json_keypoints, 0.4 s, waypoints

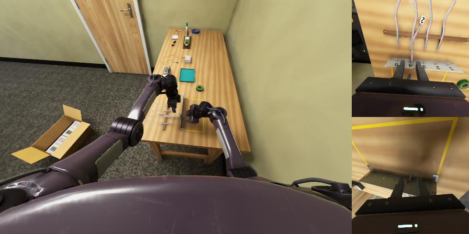R 564 -89 62, 36 30 -88, -93 12 -34, 35. L 594 1 119, -1 -9 -100, 99 -13 0, 30. Camera 127 -2 729, 55 -1 -84, -1 -100 0
{"right": {"points": [520.8, -125.1, 168.4, 589.5, -92.2, 71.5, 537.6, -85.7, 52.9]}, "left": {"points": [595.8, 11.9, 238.9, 619.0, -2.4, 119.4, 569.4, 3.9, 119.4]}}

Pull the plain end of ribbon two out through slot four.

{"right": {"points": [544.5, -94.7, 151.9, 600.4, -72.9, 45.8, 559.1, -65.1, 34.5]}, "left": {"points": [596.0, 11.9, 238.7, 619.2, -2.4, 119.2, 569.6, 3.9, 119.3]}}
